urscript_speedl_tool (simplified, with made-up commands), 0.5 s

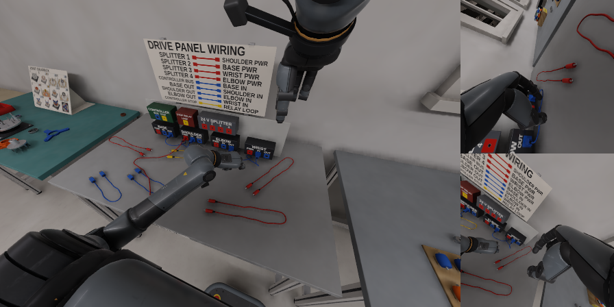R 108 155 290, 0 100 0, 35 0 94, 16, tips 17 24 124, 26 69 125, 6 44 75, -13 40 67. L 22 517 448, 16 85 50, -97 22 -7, 15, tips 17 -24 124, 25 -68 125, 6 -44 74, -13 -40 66. Base. Head 20 44. Camera 598, 0 70 72, 100 0 0

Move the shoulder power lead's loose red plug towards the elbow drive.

right: speedl(in_tool([0.000, 0.000, 0.000, 0.00, 0.00, 0.00]), a=5)
right: rq_move(212)
right: set_thumb([0.000, 0.000, 0.000])
right: set_index([0.000, 0.000, 0.000])
right: set_middle([0.000, 0.000, 0.000])
right: set_ring([0.000, 0.000, 0.000])
left: speedl(in_tool([-0.004, 0.234, -0.058, -0.27, 0.58, -0.29]), a=5)
left: rq_move(215)
left: set_thumb([0.000, 0.000, 0.000])
left: set_index([0.000, 0.000, 0.000])
left: set_middle([0.000, 0.001, 0.002])
left: set_ring([0.000, 0.000, 0.000])
set_base([0.000, 0.000, 0.000])
set_head([0.00, 0.00])
